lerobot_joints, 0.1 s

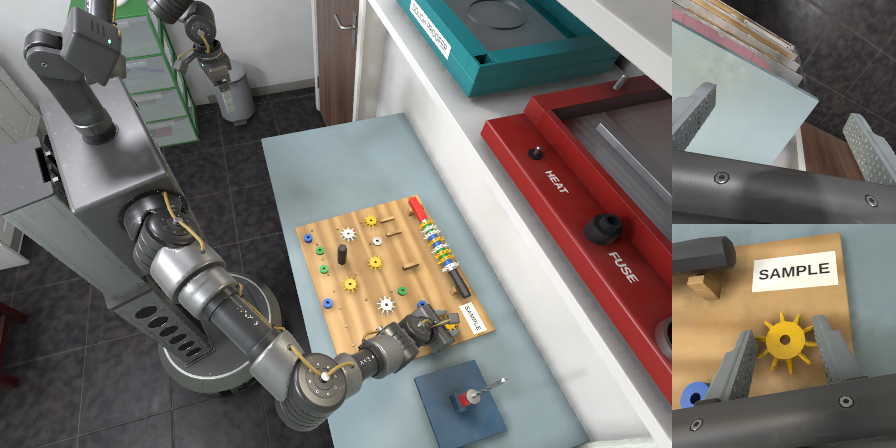R joints 53 76 -84 83 -9 -11 -87, 589 -622 28, 76 -6 -64, -8 -100 0, 49. L joints 150 28 -119 137 -53 37 -162, 349 190 334, 0 0 -100, 0 100 0, 110. Torso joints 769. Base. Camera 144 -731 1017, 30 46 -83, 84 -54 1
{"right_j1.pos": 53.2, "right_j2.pos": 75.6, "right_j3.pos": -84.2, "right_j4.pos": 83.2, "right_j5.pos": -9.1, "right_j6.pos": -11.1, "right_j7.pos": -87.3, "right_grip.pos": 44, "left_j1.pos": 149.8, "left_j2.pos": 28.0, "left_j3.pos": -118.9, "left_j4.pos": 136.8, "left_j5.pos": -53.0, "left_j6.pos": 37.2, "left_j7.pos": -162.2, "left_grip.pos": 100, "t1.pos": 769.0, "forward.pos": 0.0, "left.pos": 0.0, "turn_left.pos": 0.0}

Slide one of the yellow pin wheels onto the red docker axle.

{"right_j1.pos": 53.0, "right_j2.pos": 75.6, "right_j3.pos": -84.2, "right_j4.pos": 83.4, "right_j5.pos": -8.6, "right_j6.pos": -11.3, "right_j7.pos": -87.4, "right_grip.pos": 8, "left_j1.pos": 149.8, "left_j2.pos": 28.0, "left_j3.pos": -118.8, "left_j4.pos": 136.8, "left_j5.pos": -53.0, "left_j6.pos": 37.2, "left_j7.pos": -162.2, "left_grip.pos": 100, "t1.pos": 769.0, "forward.pos": 0.0, "left.pos": 0.0, "turn_left.pos": 0.0}
